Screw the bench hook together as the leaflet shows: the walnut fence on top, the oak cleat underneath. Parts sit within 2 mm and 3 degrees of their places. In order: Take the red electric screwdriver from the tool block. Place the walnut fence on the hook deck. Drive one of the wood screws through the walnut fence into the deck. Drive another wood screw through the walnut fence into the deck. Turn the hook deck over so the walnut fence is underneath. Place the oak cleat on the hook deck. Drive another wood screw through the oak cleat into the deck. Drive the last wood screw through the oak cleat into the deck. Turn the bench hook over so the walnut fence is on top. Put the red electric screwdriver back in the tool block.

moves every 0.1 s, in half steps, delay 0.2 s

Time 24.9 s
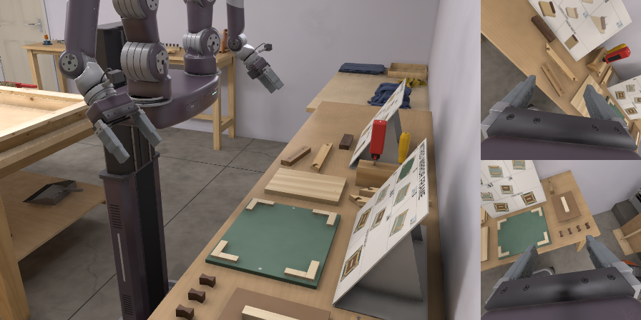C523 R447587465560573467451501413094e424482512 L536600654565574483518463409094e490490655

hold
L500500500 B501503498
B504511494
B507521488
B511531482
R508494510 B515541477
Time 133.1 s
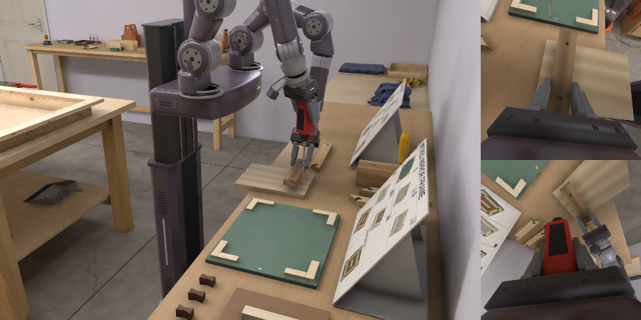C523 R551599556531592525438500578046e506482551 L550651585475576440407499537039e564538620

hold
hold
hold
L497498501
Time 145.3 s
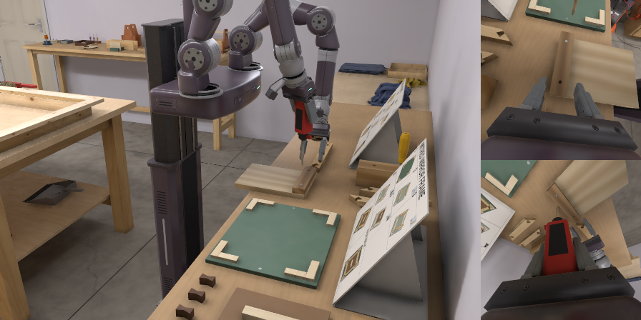C523 R551601562531592524438501578046e507483555 L561646594476575438407501536054e569535630

L519474592502492501500
L510482593502484501500
L500490597502474501500
L488498598500466500500
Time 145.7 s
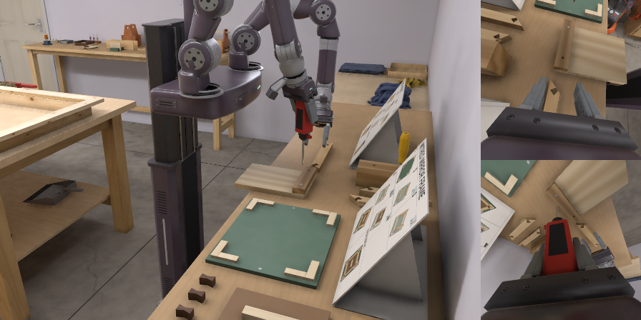C523 R551601563531592524438501578046e507483555 L567640613479575437405500532054e572528648

L483502600500462500500
L482502597502462501500
L486500579502470501500
L487500556502478501500
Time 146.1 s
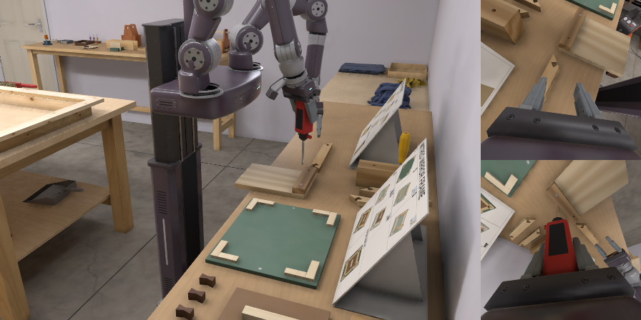C523 R551601563531592524438501578046e507483555 L565639636498575433400501504054e565527675

L493500530
hold
hold
hold
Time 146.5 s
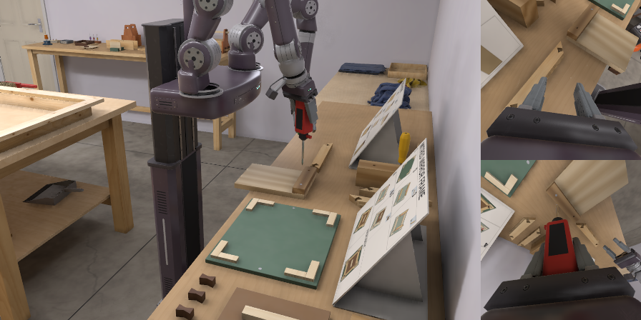C523 R551601563531592524438501578046e507483555 L564639644504575434400500494054e561527683

hold
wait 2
R495496497
hold
R496498498
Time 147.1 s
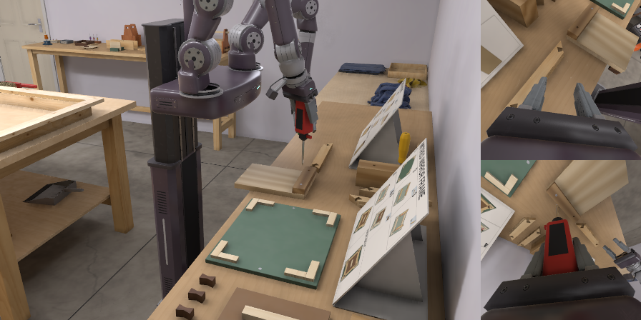C523 R551601563531592524438501578046e507483555 L564639644504575434400500494054e562527682

hold
hold
B500498501
B499492506
B498482512
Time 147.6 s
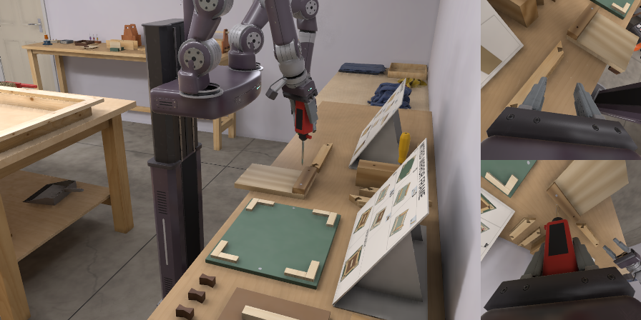C523 R551601562531592524438501578046e507483554 L564639644504575434400500494054e561527682

B497473518
B497464524
B497456530
B496448535
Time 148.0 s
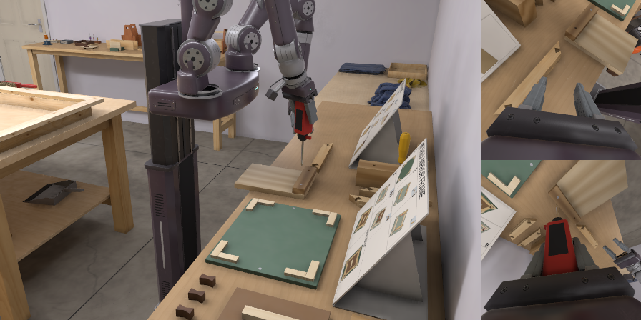C523 R549601558530592525435501576046e505483546 L559639640506575434400500490054e553526677

B496443539
B496438543
B496434546
B495432547
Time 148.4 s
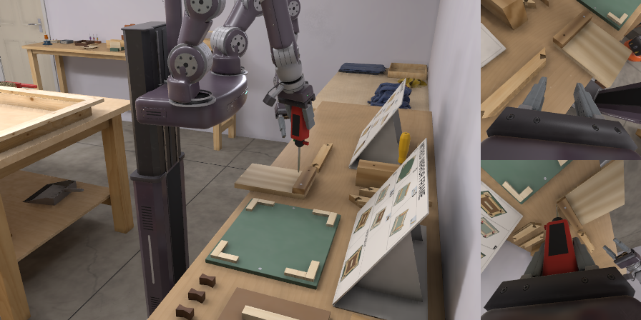C523 R545601546527592528427501568046e503483528 L546639628514575435402500480054e535527663

B495430547
B496430547
B496431548
B496433546
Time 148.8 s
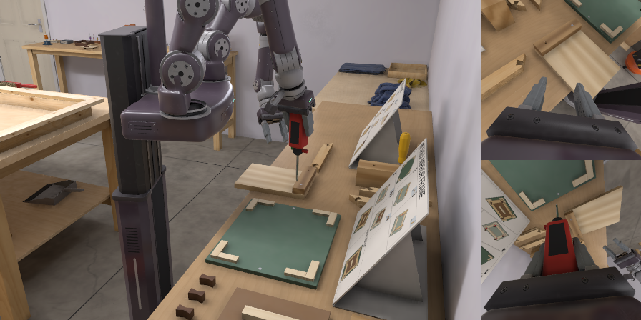C523 R542601531524592532419501559046e502483512 L533639613521575437405500468054e520527649

B496437543
B496443539
B496449535
L498500504500498500500 B496456530
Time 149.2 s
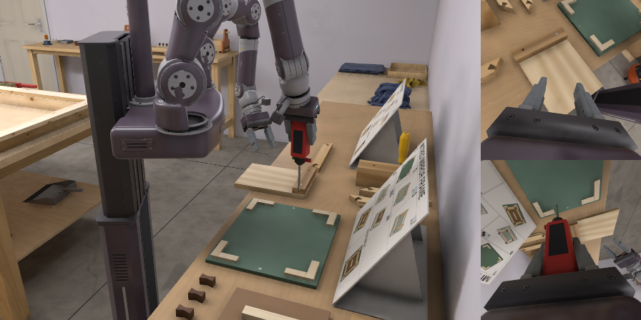C523 R541601512519592535411501546046e505483486 L520639592531575442411500454054e500527625

B497464525
L498500504500500500500 B498473519
B498482512
B499491506
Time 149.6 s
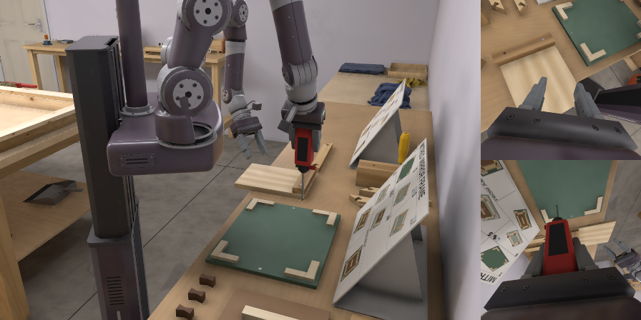C523 R541601502515592536407501538046e508483474 L514639580536575445416500445054e492527612

R497496505500500500500
hold
hold
hold
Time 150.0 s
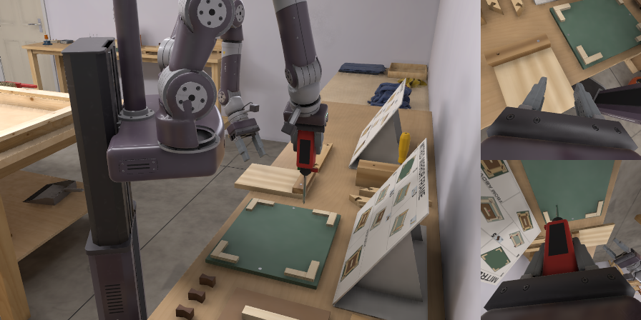C523 R542601500515592537407500536046e508483472 L513639577537575446417500444054e491527610

L498498495
hold
R497498497
hold
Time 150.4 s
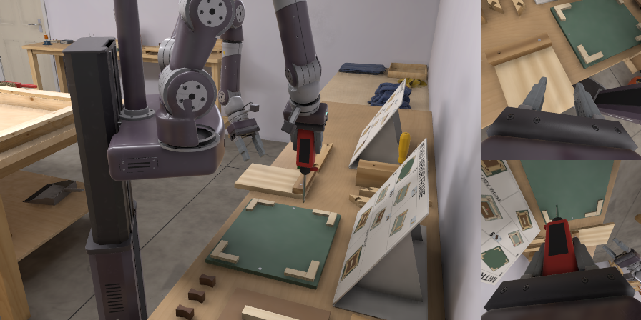C523 R542601501515592537407500536046e508483472 L513639578537575445417500444054e491527610

hold
R486494478
R477494454500502500500
R482496425500512500500
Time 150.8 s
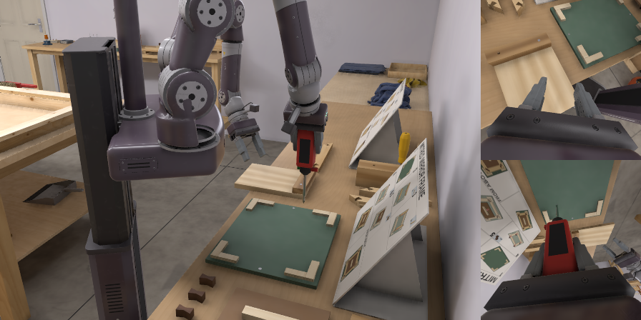C523 R542601501515592537407500536046e508483472 L513639578537575445417500444054e491527610

R493502400500520500500
R504506387500528500500
R512508389497534501500
R516508389497538501500
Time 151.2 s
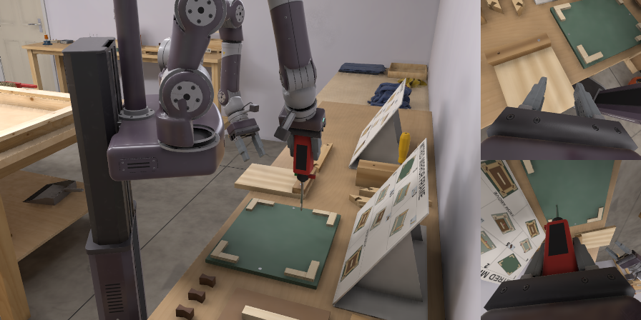C523 R539600487518592536410500543046e506482464 L513639578537575445417500444054e491527610

R520508390498538499500
R521508387498538499500
R523508387497538501500
R529510390497538501500
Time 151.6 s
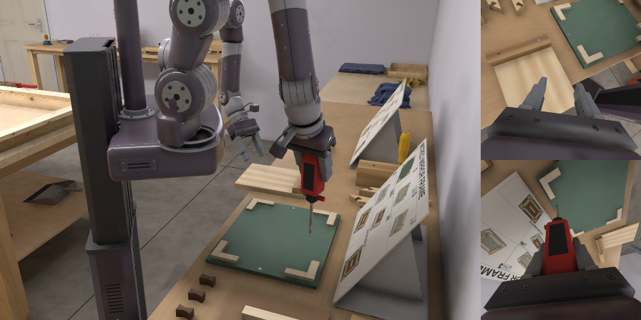C523 R542602464526592531424500565046e507483452 L513639578537575445417500444054e491527610

R530510393498536499500
R533510394500536500500
R538510394500538500500
R544512395498538499500
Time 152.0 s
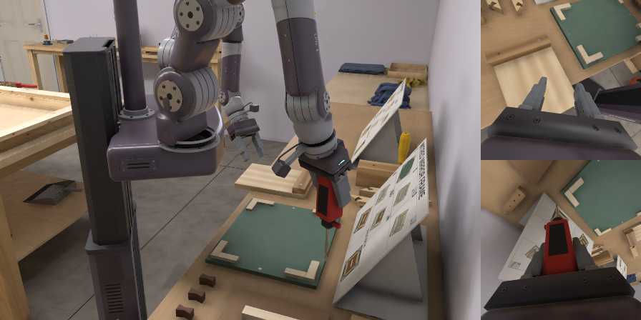C523 R548605441533592522444500583046e509486440 L513639578537575445417500444054e491527610

R549512399498538499500
R558512408498536499500
R568514415498534499500
R580516431498522499500
